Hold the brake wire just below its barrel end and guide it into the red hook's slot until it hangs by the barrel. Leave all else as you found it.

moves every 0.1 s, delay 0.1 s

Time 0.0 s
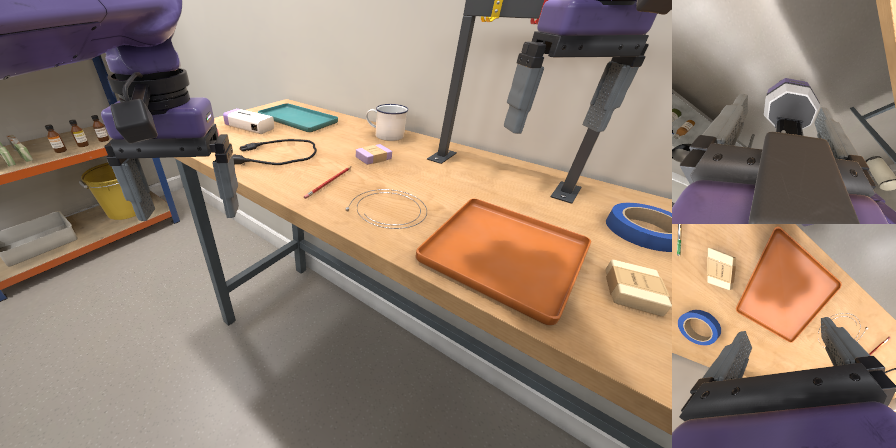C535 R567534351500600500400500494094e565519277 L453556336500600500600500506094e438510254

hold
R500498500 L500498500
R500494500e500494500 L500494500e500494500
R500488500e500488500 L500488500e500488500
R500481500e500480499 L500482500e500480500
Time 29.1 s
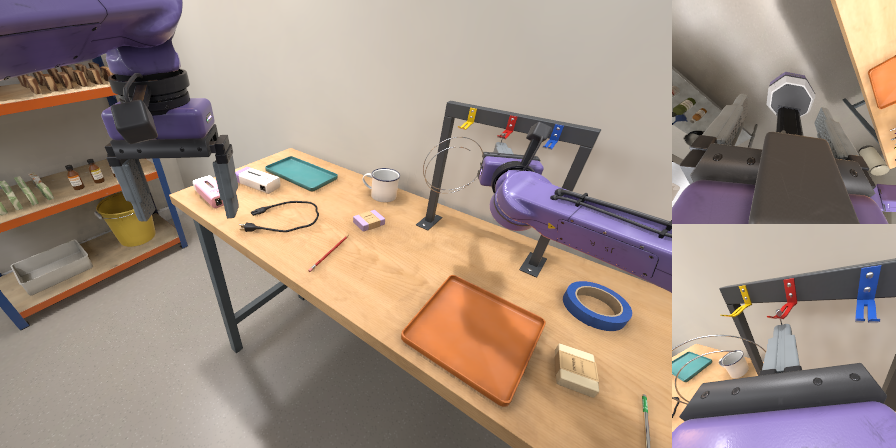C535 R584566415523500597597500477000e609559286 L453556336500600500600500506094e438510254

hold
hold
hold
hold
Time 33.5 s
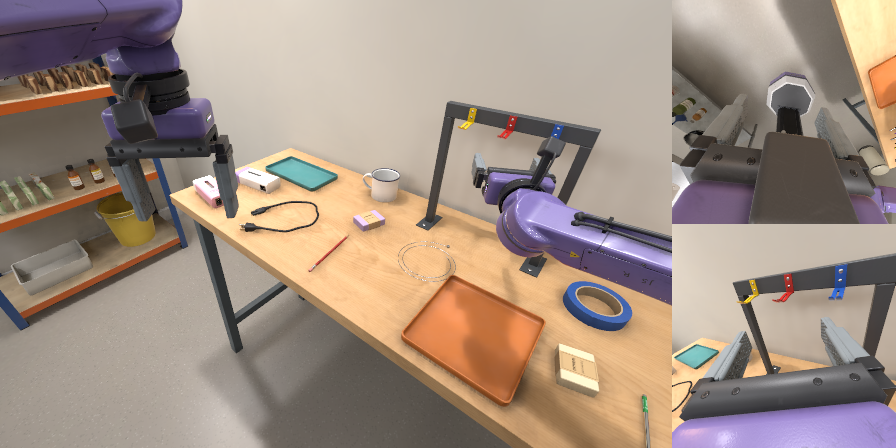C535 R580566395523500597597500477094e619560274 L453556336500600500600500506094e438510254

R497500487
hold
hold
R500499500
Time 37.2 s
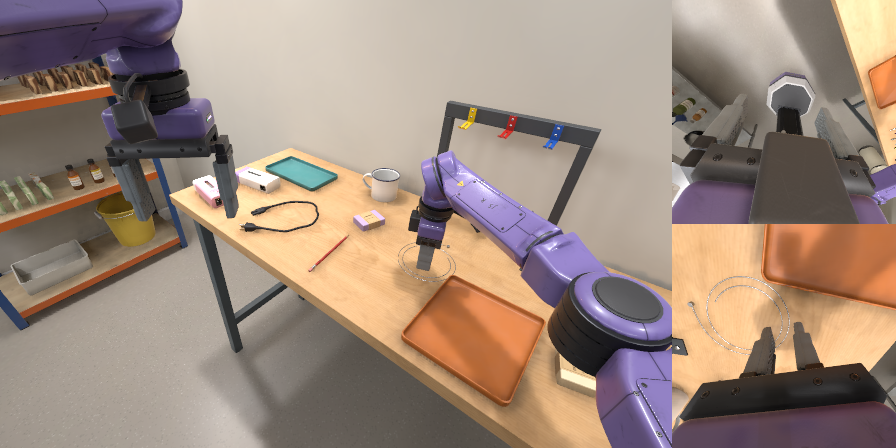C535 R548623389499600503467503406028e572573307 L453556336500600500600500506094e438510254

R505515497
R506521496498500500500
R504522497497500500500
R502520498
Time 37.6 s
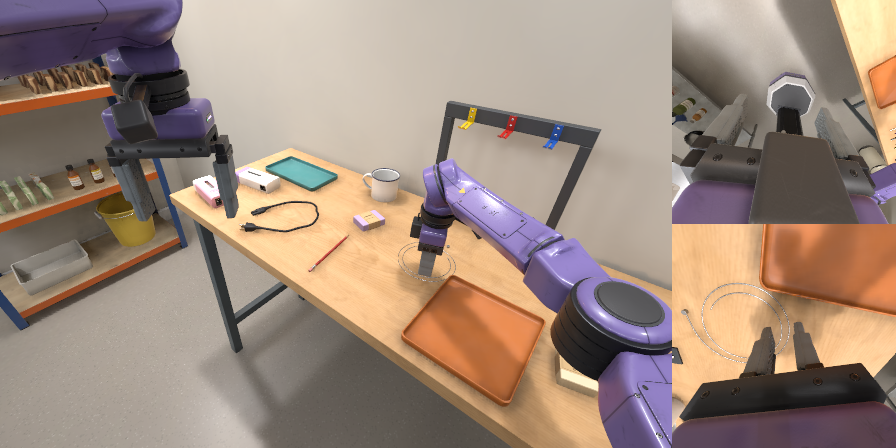C535 R550629388499600501467501406028e573575307 L453556336500600500600500506094e438510254

R500517499
R500514499
R500511499
hold
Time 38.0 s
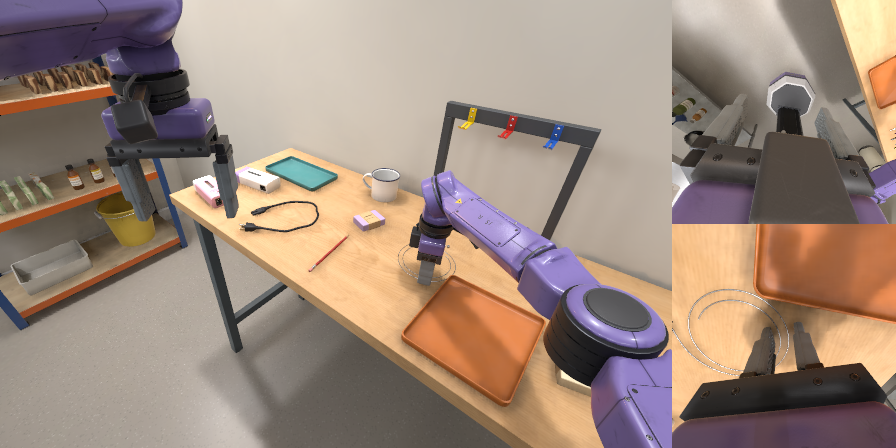C535 R550634388500600500467500406028e573578307 L453556336500600500600500506094e438510254

R500503500
hold
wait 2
R500502500500500500497
hold
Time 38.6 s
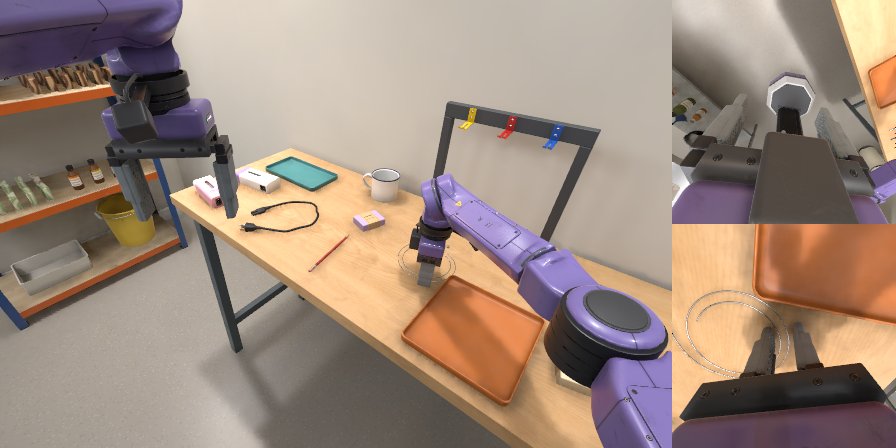C535 R550635388500600500467500406028e573578308 L453556336500600500600500506094e438510254

hold
R500502500500500500497
hold
R500502500500500500497
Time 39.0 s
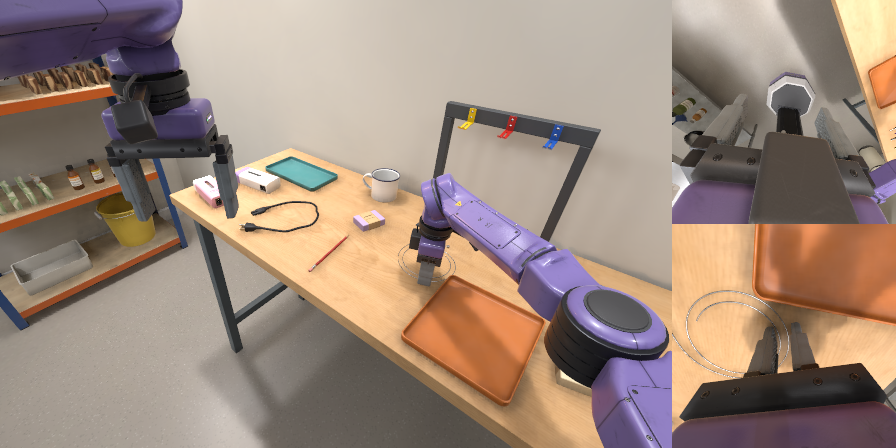C535 R550635388500600500467500406021e573578307 L453556336500600500600500506094e438510254

hold
R500502501500500500497
hold
R500502501500500500497
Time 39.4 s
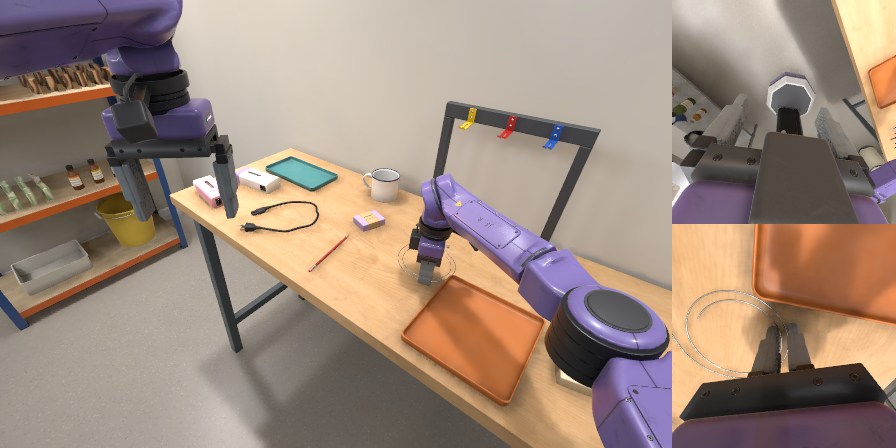C535 R550635388500600500467500406015e573578308 L453556336500600500600500506094e438510254

hold
R500502500500500500497
hold
R500502500500500500497
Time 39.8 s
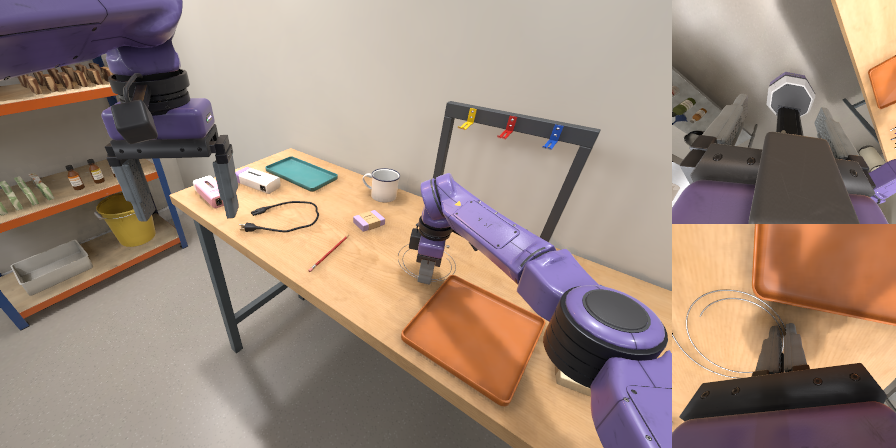C535 R550635388500600500467500406009e573578308 L453556336500600500600500506094e438510254

hold
hold
R499499501500501500500
R497494501500504500500
R491488499500509500500
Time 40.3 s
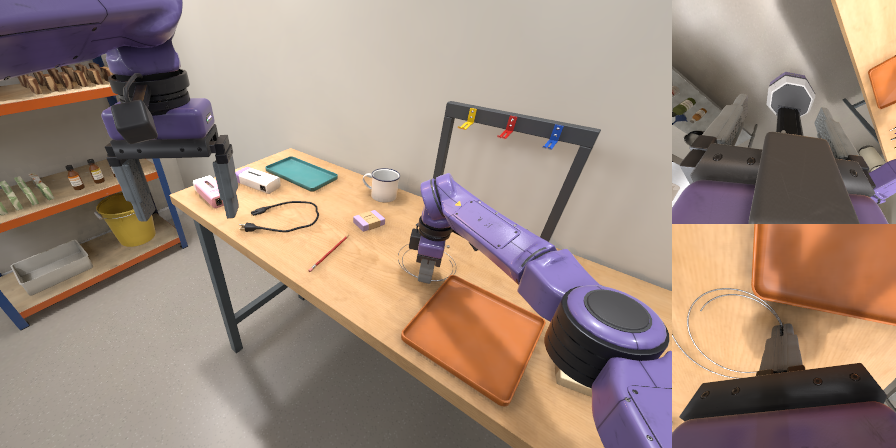C535 R550635388500600500466500406003e572578307 L453556336500600500600500506094e438510254

R482483496500514500500
R472482491500517500500
R464484486500518500500
R459489482500518500500
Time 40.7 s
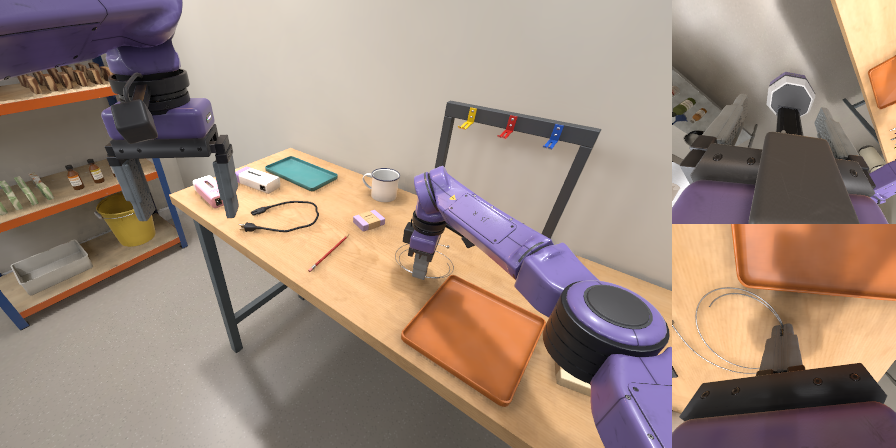C535 R543629387500600500452500413003e572575307 L453556336500600500600500506094e438510254

R457492480500517500500
R457496479500516500500
R457499478500516501497
R458504477499517501500
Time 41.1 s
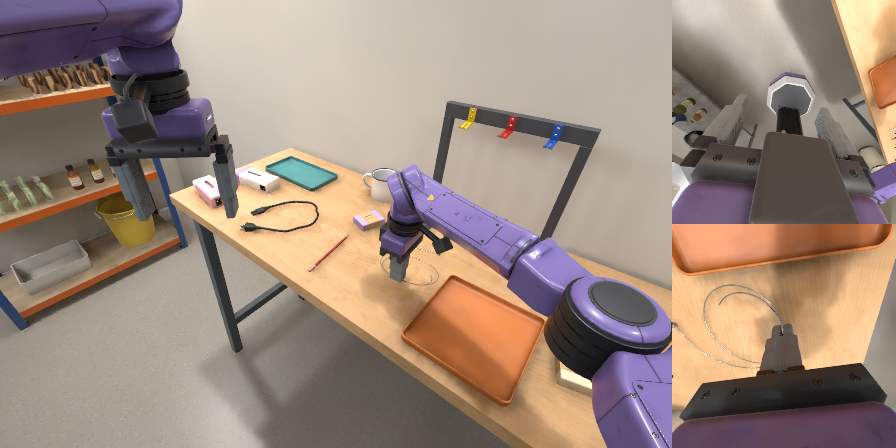C535 R529627380501600501435501424001e571575307 L453556336500600500600500506094e438510254

R458508477499519501500e493512501
R464512478499519500500
R472515481500518500500
R482515486500516500500
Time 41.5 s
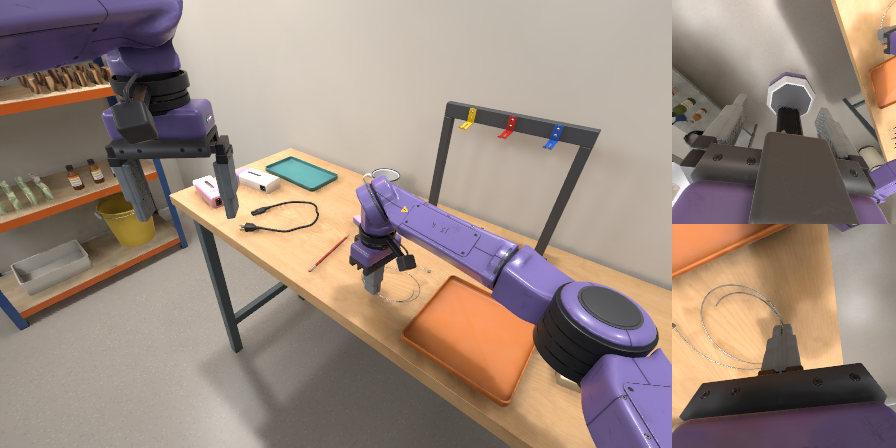C535 R515630372500600500420500440000e569579308 L453556336500600500600500506094e438510254

R491514491500512500500
R497510495500508500500
hold
hold
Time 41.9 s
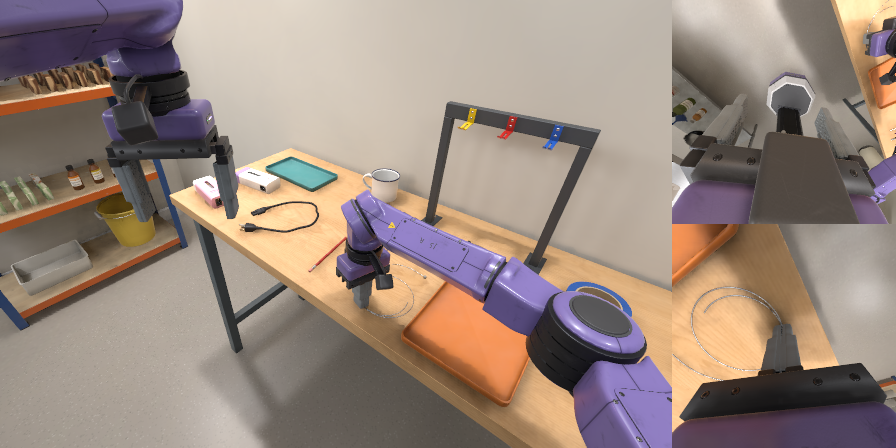C535 R512634369500600500412500452000e569581308 L453556336500600500600500506094e438510254

hold
hold
hold
hold
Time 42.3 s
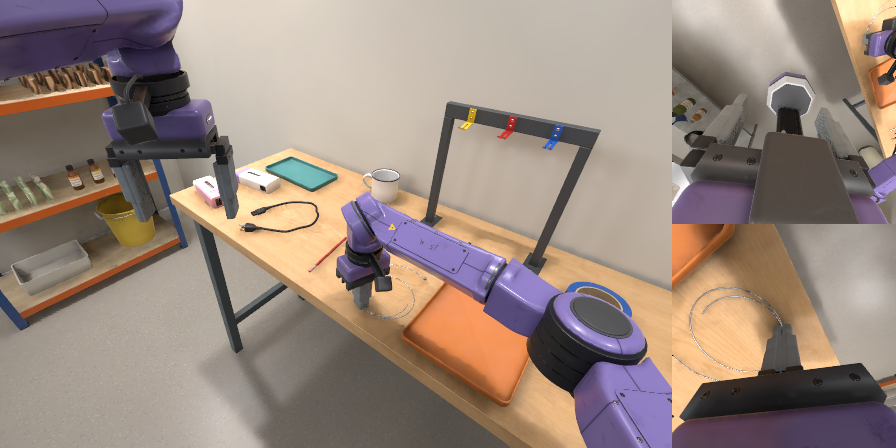C535 R512634369500600500412500452000e569581308 L453556336500600500600500506094e438510254

hold
hold
hold
hold
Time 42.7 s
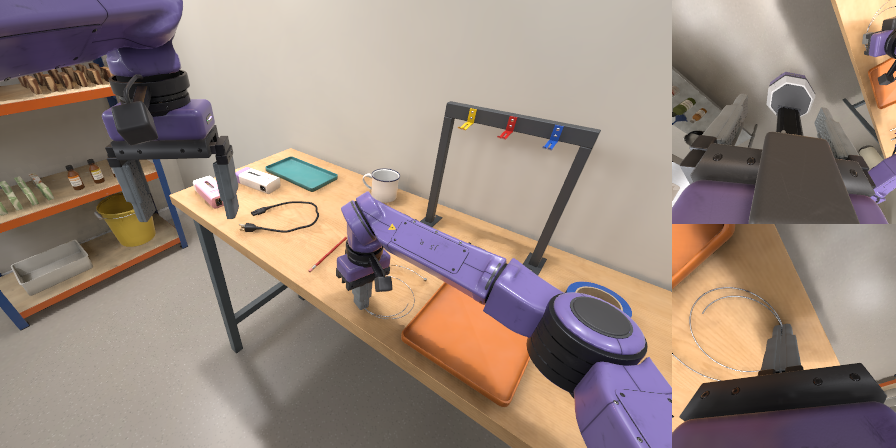C535 R512634369500600500412500452000e569581308 L453556336500600500600500506094e438510254

hold
hold
hold
hold
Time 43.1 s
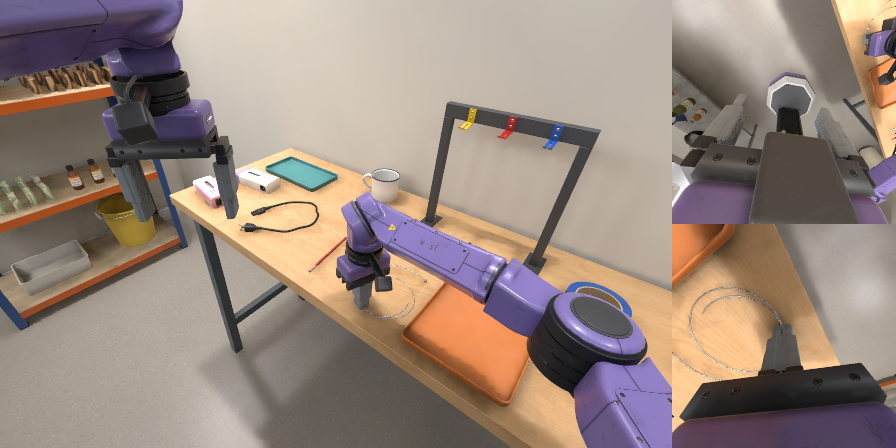C535 R512634369500600500412500452000e569581308 L453556336500600500600500506094e438510254

hold
hold
hold
hold
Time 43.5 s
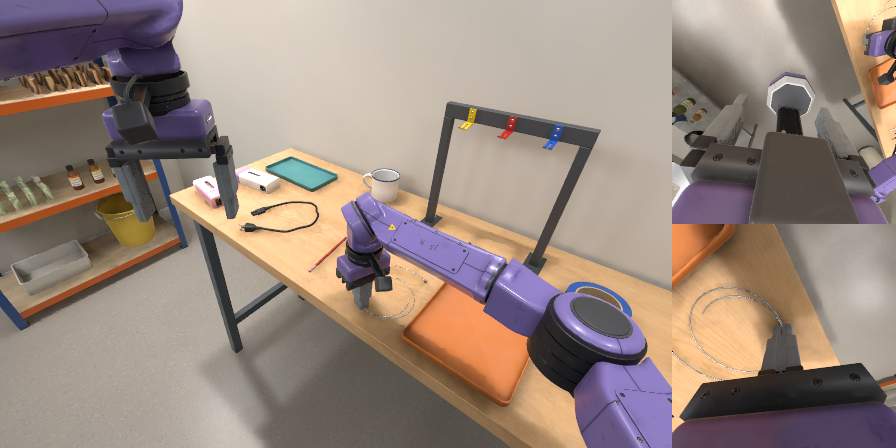C535 R512634369500600500412500452000e569581308 L453556336500600500600500506094e438510254

hold
hold
hold
hold
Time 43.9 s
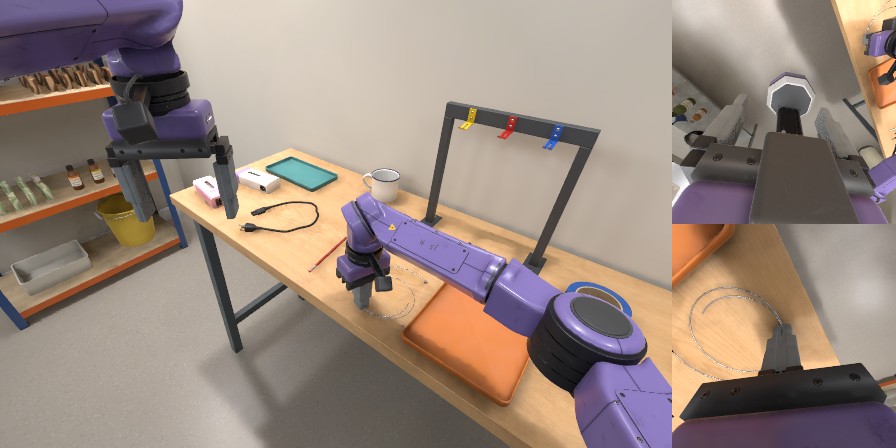C535 R512634369500600500412500452000e569581308 L453556336500600500600500506094e438510254

hold
hold
hold
hold
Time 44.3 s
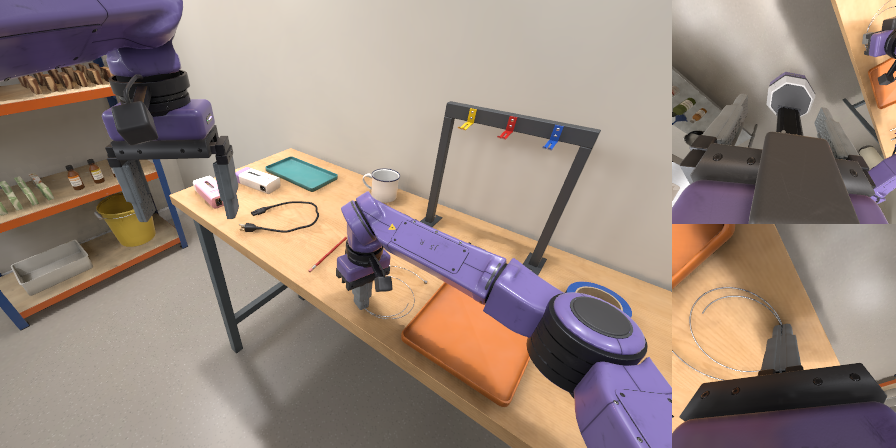C535 R512634369500600500412500452000e569581308 L453556336500600500600500506094e438510254

hold
hold
hold
hold
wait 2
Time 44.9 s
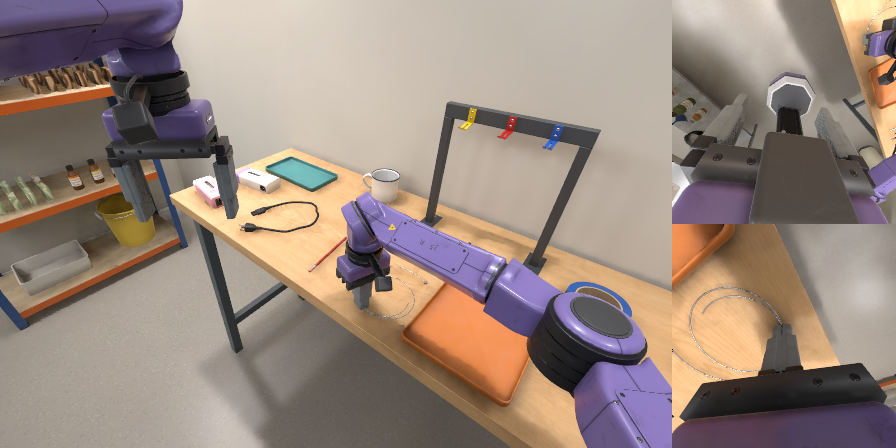C535 R512634369500600500412500452000e569581308 L453556336500600500600500506094e438510254

hold
hold
hold
hold
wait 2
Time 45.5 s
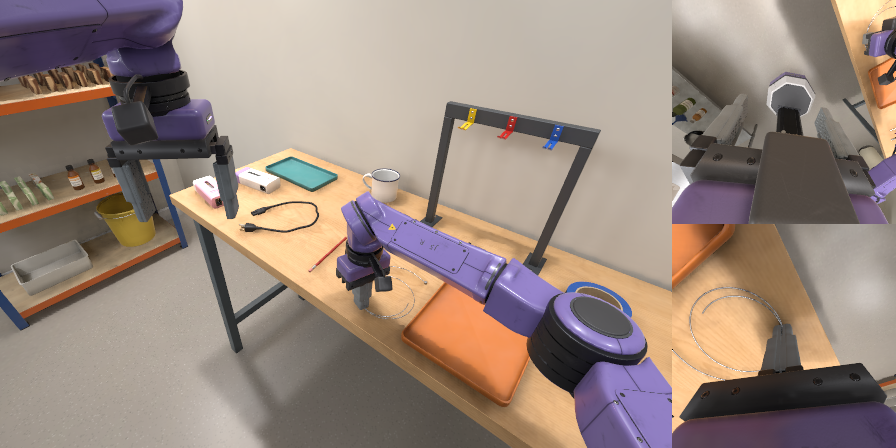C535 R512634369500600500412500452000e569581308 L453556336500600500600500506094e438510254

hold
hold
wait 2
R500500500500500500524
hold
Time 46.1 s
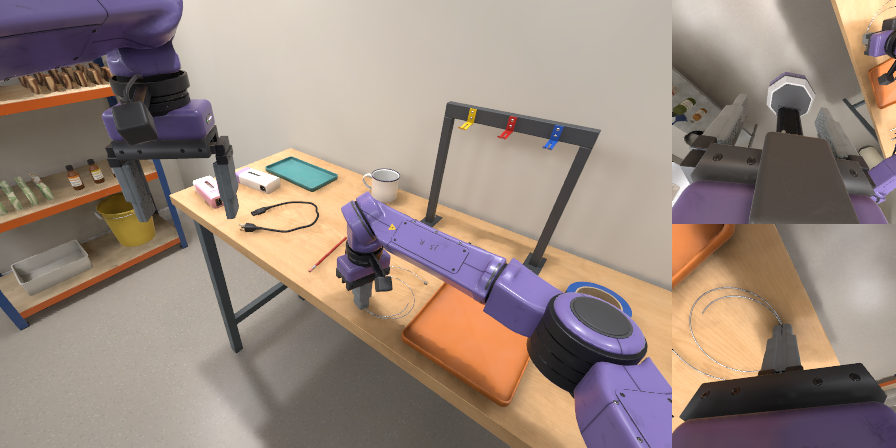C535 R512634369500600500412500452000e569581308 L453556336500600500600500506094e438510254

hold
hold
R500498500
R501492501
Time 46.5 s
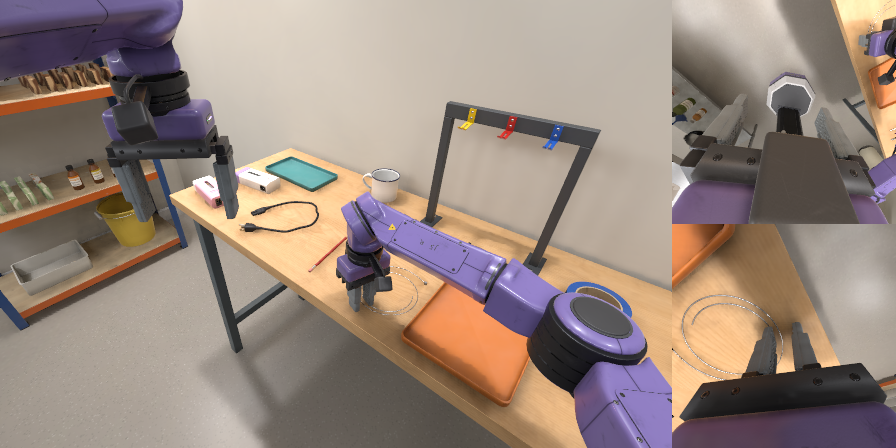C535 R512634369500600500412500452024e569581308 L453556336500600500600500506094e438510254

R505484504
R514477509501499501500
R524475516502499501488
R535478523
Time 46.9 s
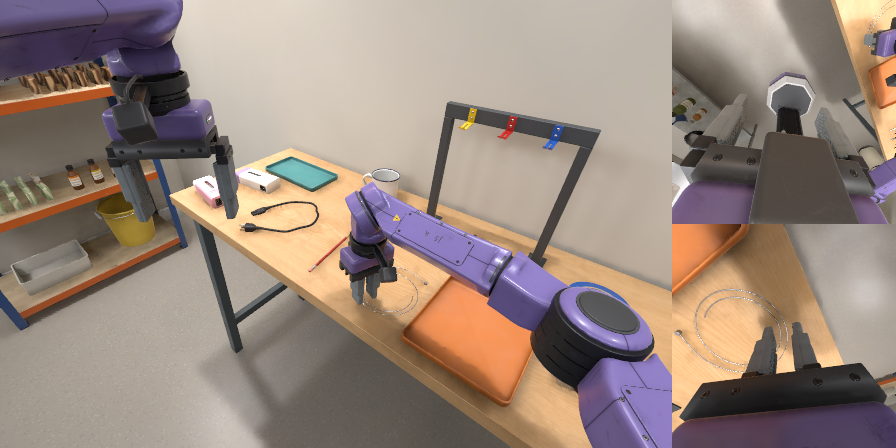C535 R516628372500600501413500451024e571578308 L453556336500600500600500506094e438510254

R542483528502499500500
R546489530
R547493531502499500500
R545497530
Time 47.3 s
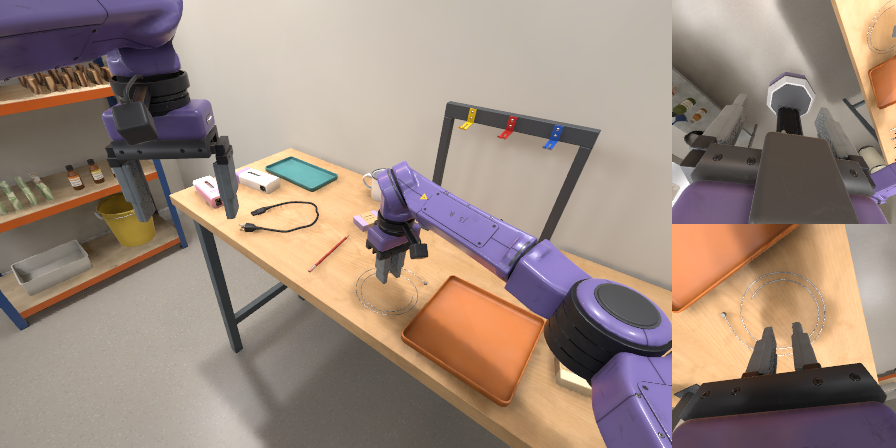C535 R530623382499600503413501451015e572575307 L453556336500600500600500506094e438510254

R540500527502499500500
R532501521502500499500
R522501515502500499500
R512500508
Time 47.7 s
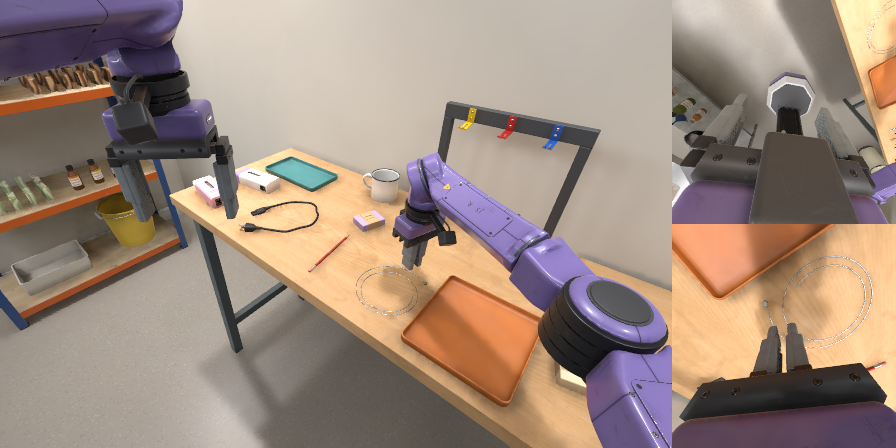C535 R542624389499600504413502450012e570574308 L453556336500600500600500506094e438510254

hold
hold
hold
R502508501499497500500
R504515501497493500500
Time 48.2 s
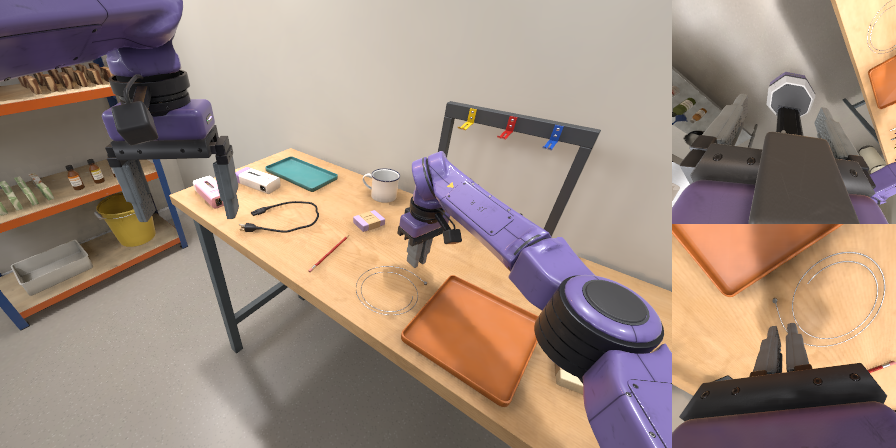C535 R544624390500600505413502450012e569574308 L453556336500600500600500506094e438510254

R504521501496491500500
R503522500496490499500
R502520500
R501517500
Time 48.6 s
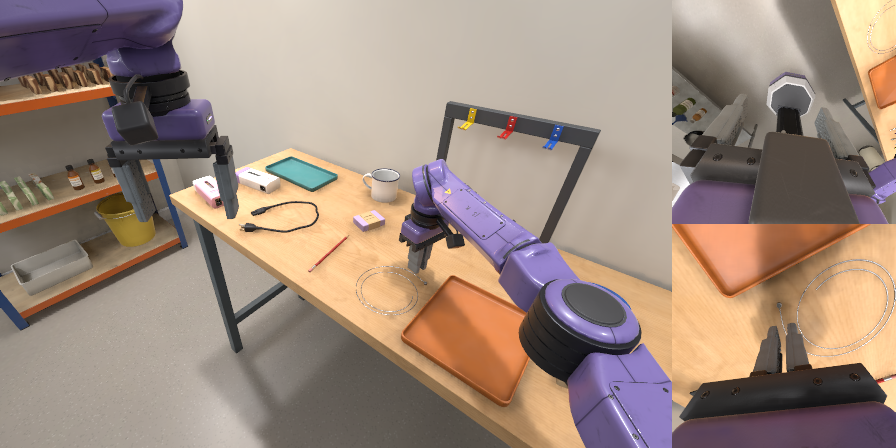C535 R545630391500600501419500441012e563577308 L453556336500600500600500506094e438510254

R500513500500499500500
R500511500
hold
hold
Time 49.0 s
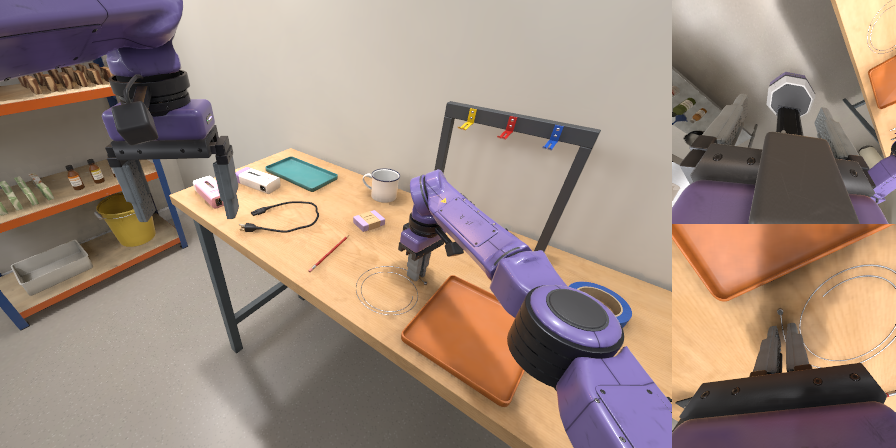C535 R545635391500600500420500440012e562579308 L453556336500600500600500506094e438510254

hold
R500501500500500500497
hold
hold
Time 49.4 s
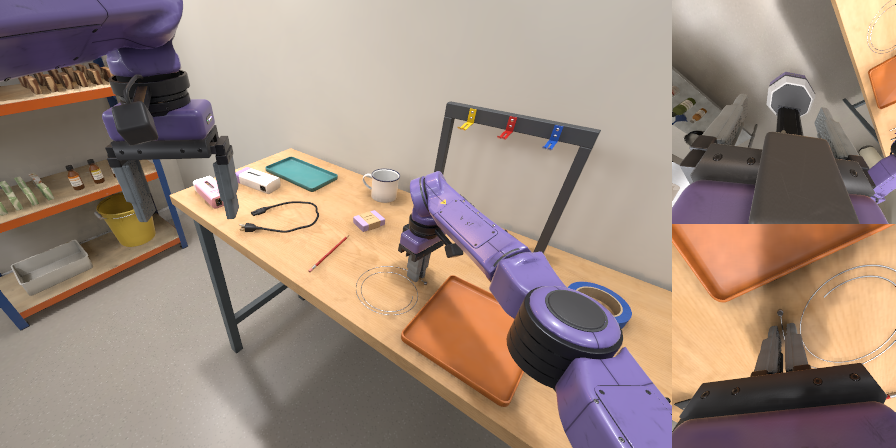C535 R545635391500600500420500440008e563579308 L453556336500600500600500506094e438510254

R500501500500500500497
hold
R500501500500500500497
R500499500
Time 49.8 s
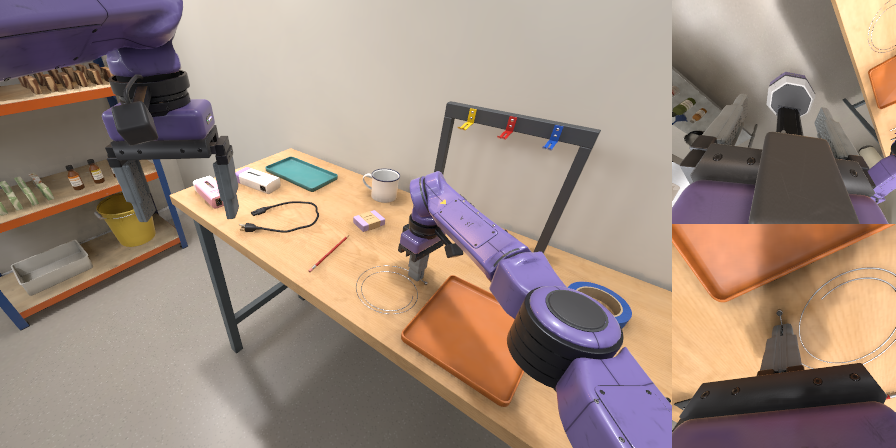C535 R545635391500600500420500440000e563579308 L453556336500600500600500506094e438510254

R500494500
R500486500
R500478500
R500474500
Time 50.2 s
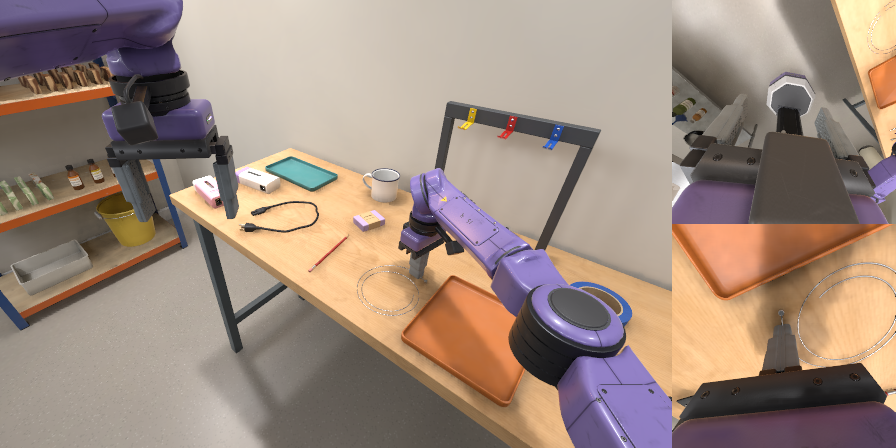C535 R545631391500600500420500440000e563577308 L453556336500600500600500506094e438510254

R500473500
R500478500
R500487500
hold
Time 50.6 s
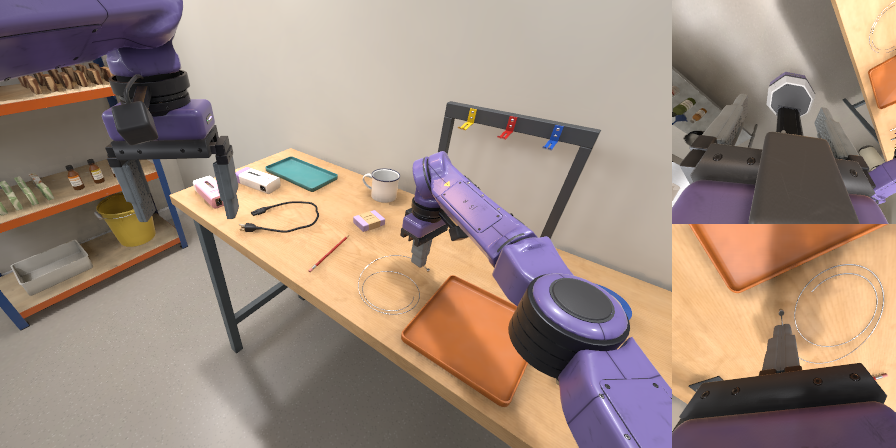C535 R545624391500600500420500440000e561574308 L453556336500600500600500506094e438510254

hold
hold
R500488500501497498500
R500475500503494495500
R500460500506490492500
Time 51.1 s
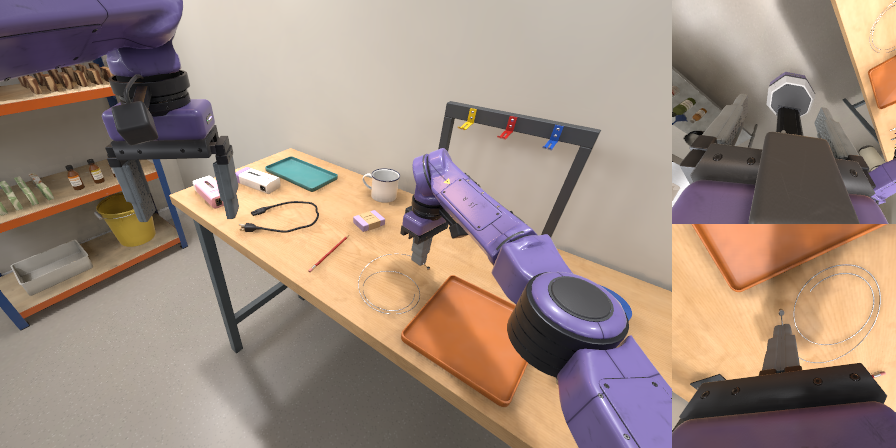C535 R545622391501600501421501439000e561572308 L453556336500600500600500506094e438510254

R500451499507487489500
R501444499508484487500
R501440499509483484500
R502441500510483482500
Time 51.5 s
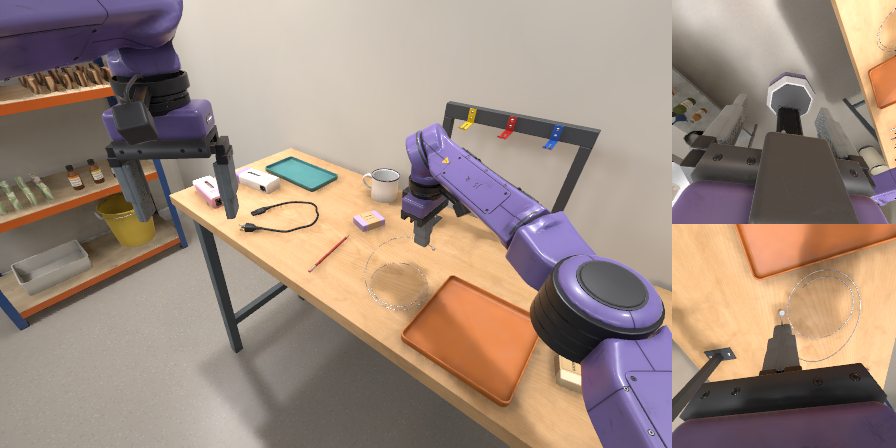C535 R545605391513599510433517428000e566562306 L453556336500600500600500506094e438510254

R503444500510484481500
R505449501509485480500
R506454501508485479500
R507459502507486477500
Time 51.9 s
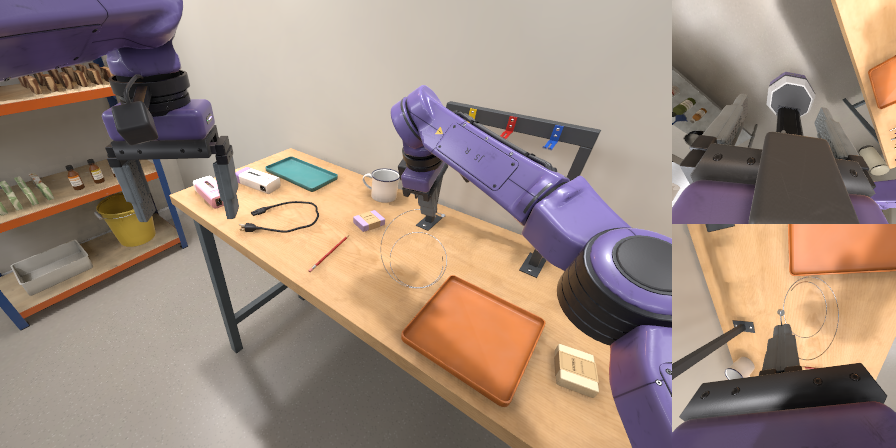C535 R547586391531591526454538420000e567553303 L453556336500600500600500506094e438510254

R508464503506486477500
R509469503505487476500
R511473504504487476500
R513476504503488475500
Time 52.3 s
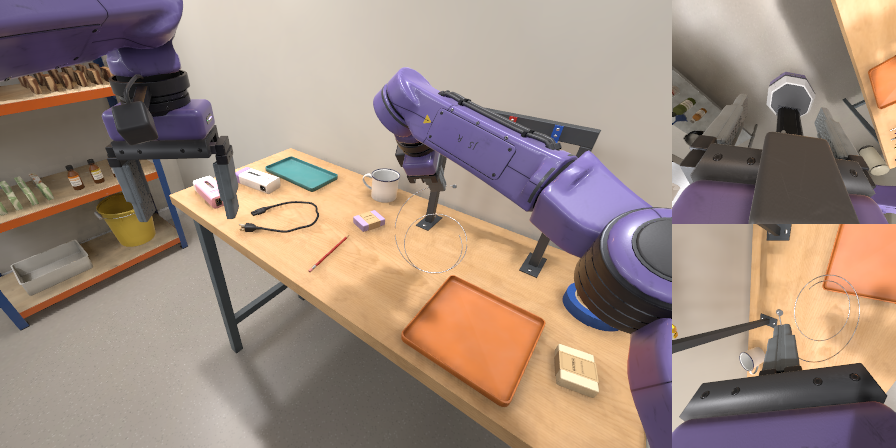C535 R549574392549578539480553418000e567547301 L453556336500600500600500506094e438510254

R515479505501489475500
R516483505500489475500
R517486506499490475500
R518489507498491474500
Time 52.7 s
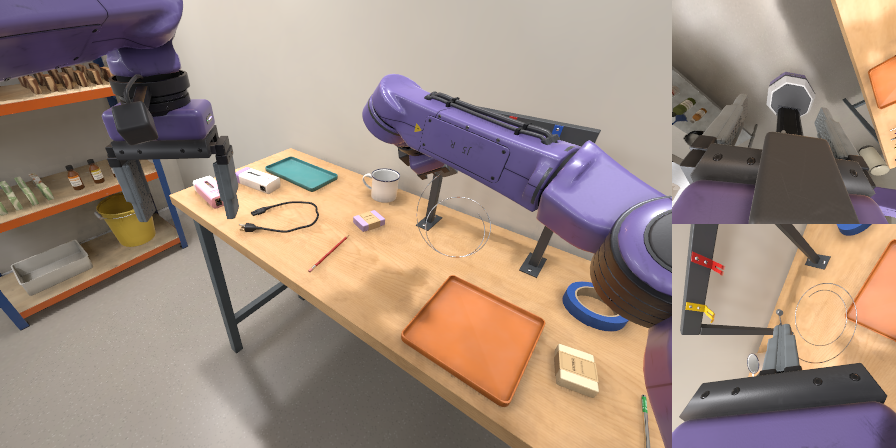C535 R554567394564561547508556418000e568543299 L453556336500600500600500506094e438510254

R520491508497491474500
R521493509495492474500
R522495510494493474500
R522497511494494474500
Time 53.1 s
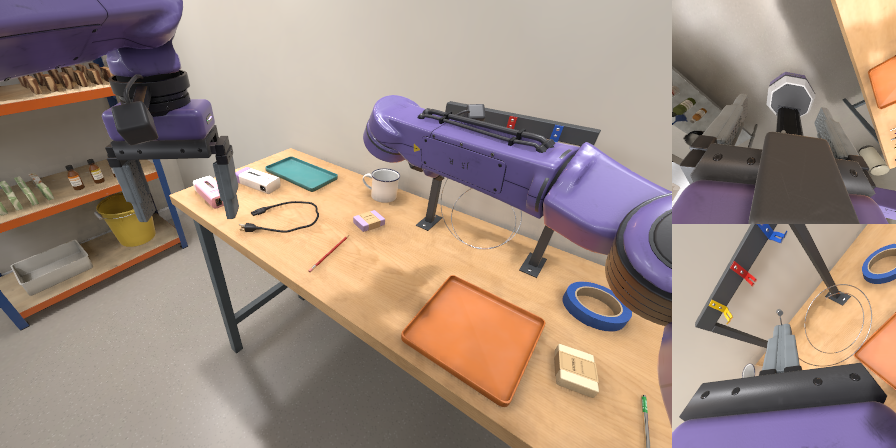C535 R561564397574542552532546418000e568543299 L453556336500600500600500506094e438510254

R523498511493494474500
R523499512493495474500
R524500513492496475500
R521501514492496476500
